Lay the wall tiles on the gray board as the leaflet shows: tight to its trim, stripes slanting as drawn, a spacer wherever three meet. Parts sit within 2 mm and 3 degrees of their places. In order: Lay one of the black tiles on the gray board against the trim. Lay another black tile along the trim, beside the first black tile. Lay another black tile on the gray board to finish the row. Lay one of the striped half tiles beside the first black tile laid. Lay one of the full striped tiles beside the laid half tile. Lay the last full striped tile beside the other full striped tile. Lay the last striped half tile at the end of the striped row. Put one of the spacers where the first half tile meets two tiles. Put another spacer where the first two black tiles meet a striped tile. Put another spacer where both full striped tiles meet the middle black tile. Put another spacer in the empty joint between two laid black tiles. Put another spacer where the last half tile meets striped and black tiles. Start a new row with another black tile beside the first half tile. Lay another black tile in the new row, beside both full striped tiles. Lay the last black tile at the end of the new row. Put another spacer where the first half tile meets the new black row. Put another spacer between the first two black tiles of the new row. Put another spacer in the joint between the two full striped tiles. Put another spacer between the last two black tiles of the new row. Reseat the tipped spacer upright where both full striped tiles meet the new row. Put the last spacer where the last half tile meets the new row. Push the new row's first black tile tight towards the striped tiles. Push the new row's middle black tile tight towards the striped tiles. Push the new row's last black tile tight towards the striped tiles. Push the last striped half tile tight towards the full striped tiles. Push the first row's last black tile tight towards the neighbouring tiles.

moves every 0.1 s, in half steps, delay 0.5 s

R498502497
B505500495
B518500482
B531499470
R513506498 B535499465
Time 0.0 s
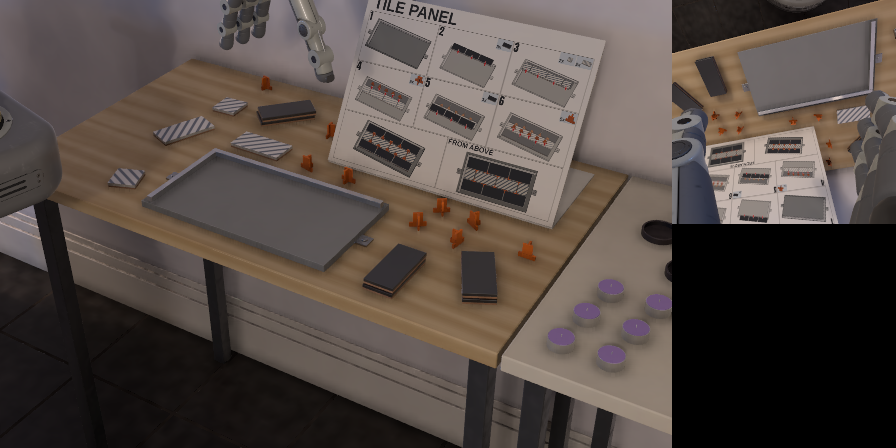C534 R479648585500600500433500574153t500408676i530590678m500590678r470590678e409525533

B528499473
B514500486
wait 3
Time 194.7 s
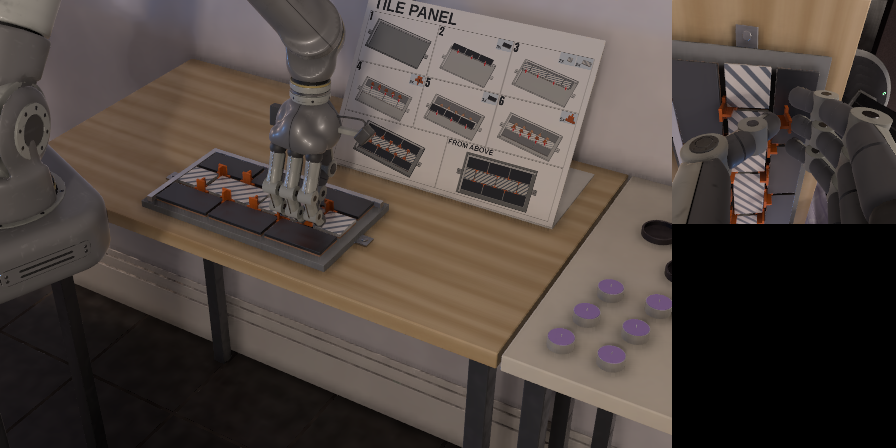C534 R486708576494599490451488414010t500484675i530513677m500517678r470513677e420570581

hold
R500500500
hold
R500500500498500501500
R504500502495500503500
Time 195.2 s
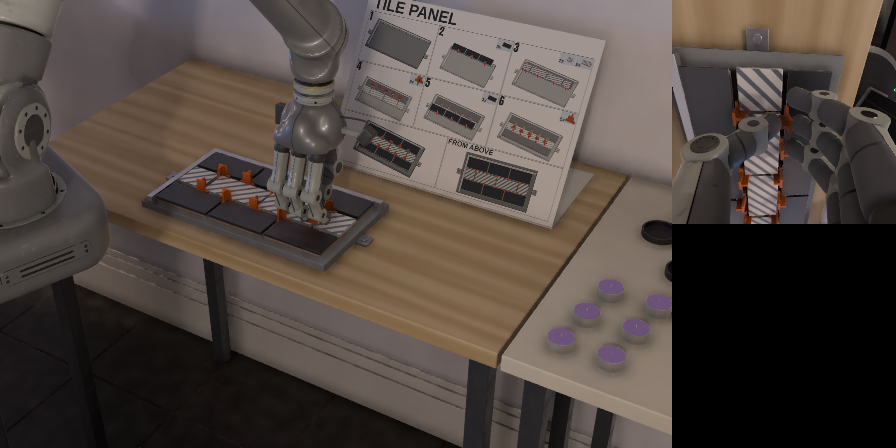C534 R488710579495600492447491416009t500485675i530511677m500517678r470512677e422572582

R505502504490500507500
R504502502492498506500
R501502502
R500510500498500501500
R500518500
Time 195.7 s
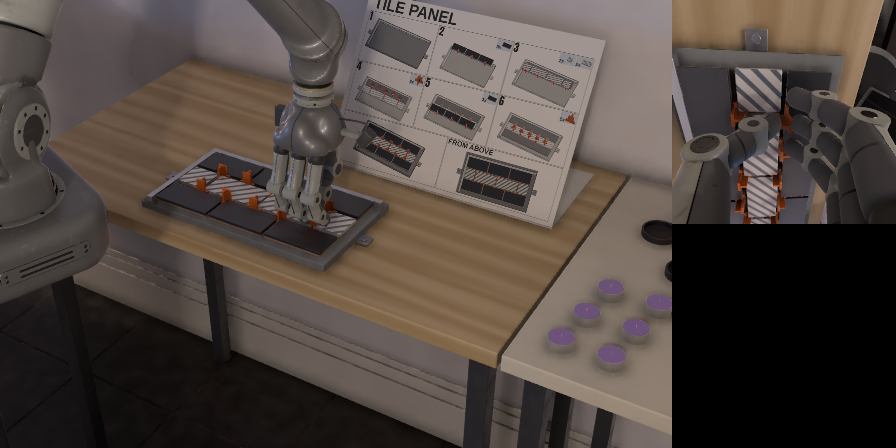C534 R488711578495600492447491416009t500485675i530511677m500517678r470511677e422572582

R501514502
hold
hold
hold
Rt500504499m500494498
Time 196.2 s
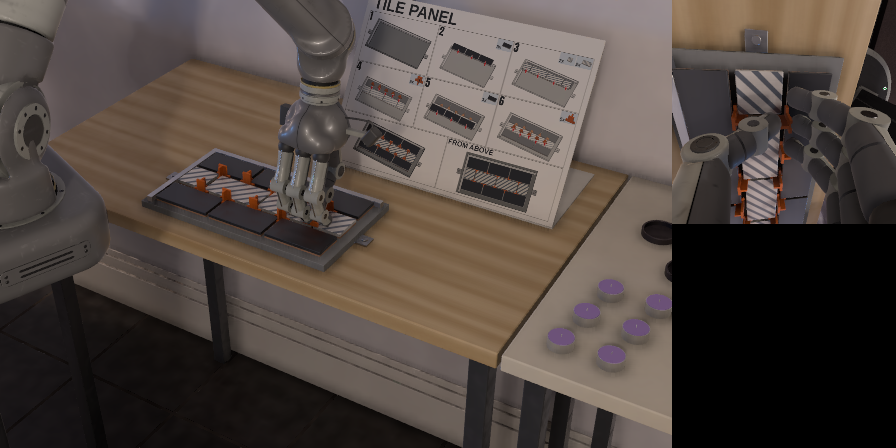C534 R489712579491599487448484416009t500485675i530511677m500517678r470511677e423576586

Rt500501500m500498500
Rt500499500i500501500m500501500r500501500
Rt500498500i500503500m500502500r500503500
Rt500497499i500504500m500503499r500504500
R500496500t500495500i500505500m500504500r500505500
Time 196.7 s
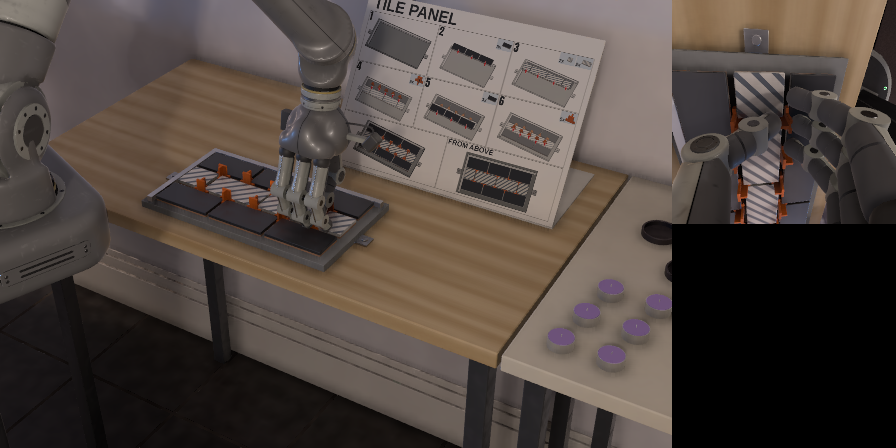C534 R489714579491599486448484416009t500485675i530511677m500517679r470511677e424577587

R500486500t500491500i500509501m500507500r500510501
R499474498i500509501m500505500
R499468498r500507501
R500470500
R500484500
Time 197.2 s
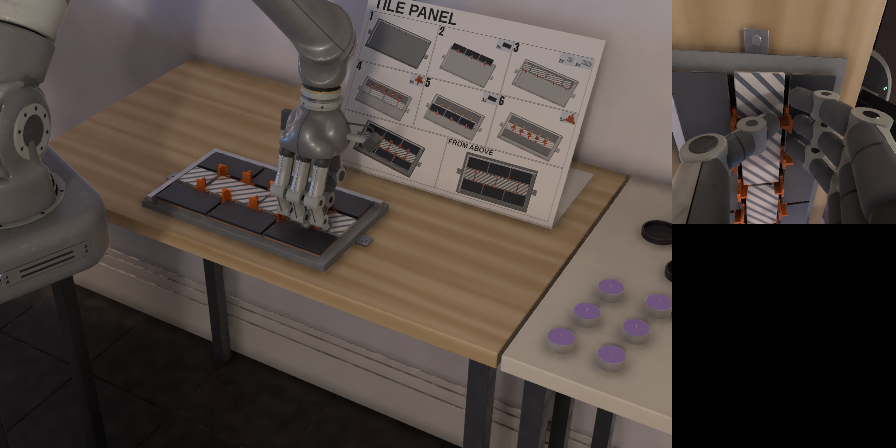C534 R489714579491599486448484416013t500483675i530513677m500519679r470514677e424577587

R500496500
Ri500501501
Rm500499500
R498498501
R498490501
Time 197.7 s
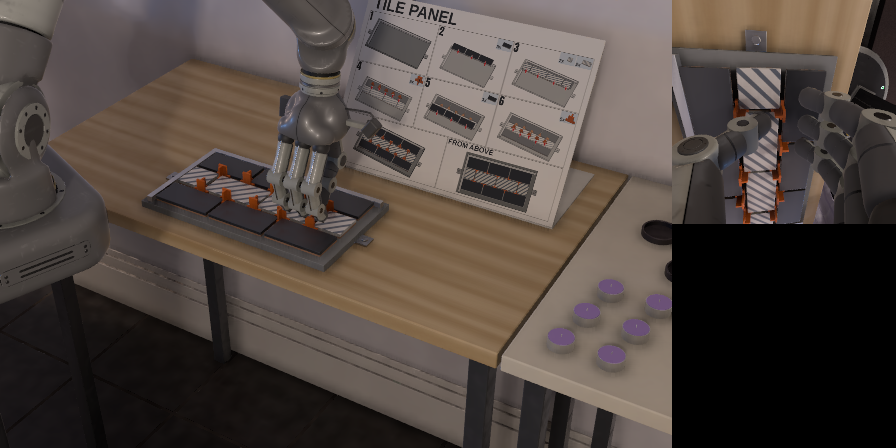C534 R489707579492599487448484416028t500474675i530523678m500525678r470524678e421573584

R493484500502494499500
R473484504503476500500
R450490506507458503500
R422494511508438504500
R402498514509422506500
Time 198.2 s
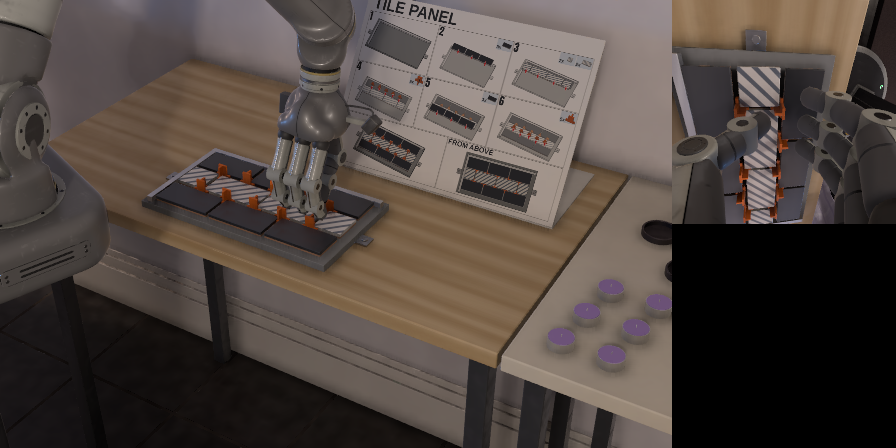C534 R489706579491599486448484416028t500474675i530525679m500524678r470524678e420573584

R390500517510416507500
R387500517509416509500
R388500516507416510500
R388504516504416512500
R391518516502418513500
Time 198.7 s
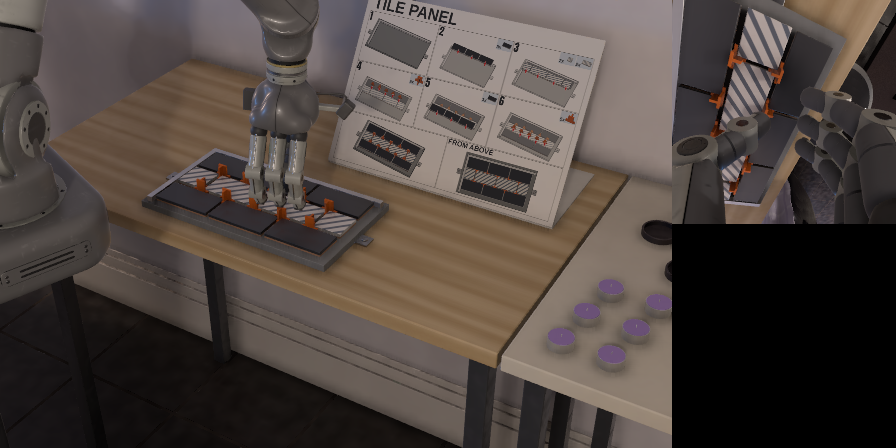C534 R475703581494599489485488402027t500474675i530525679m500524678r470524678e414564576

R397532517502420513500
R417542515501432512500
R441544510499450508500
R466532504499474506500
R487518502501490504500
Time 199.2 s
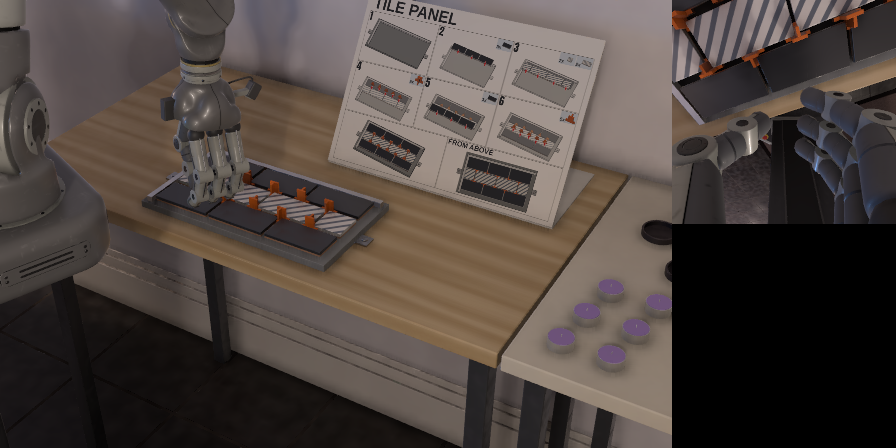C534 R443704585494599491563497423027t500474675i530525679m500524678r470524678e404554560

R499506498501498502500
hold
R500500500
hold
R501500502
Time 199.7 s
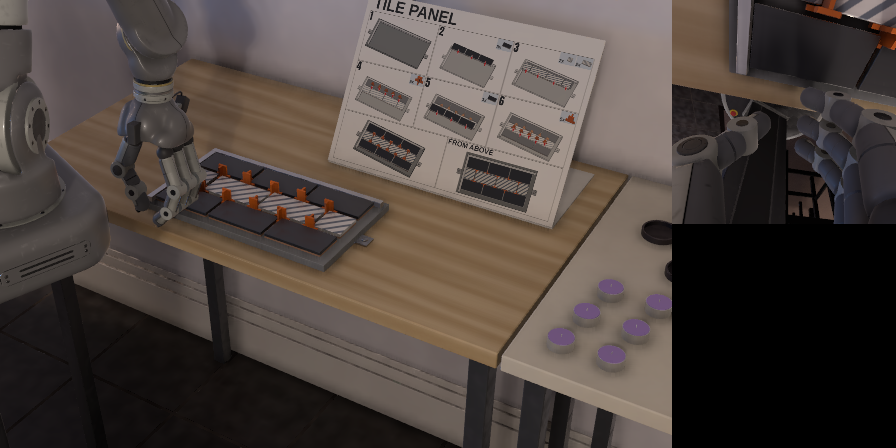C534 R426714587492599486592502461027t500474675i530525679m500524678r470524678e402556566

R506500508
R510500515
R510500515
R508500511
hold
hold
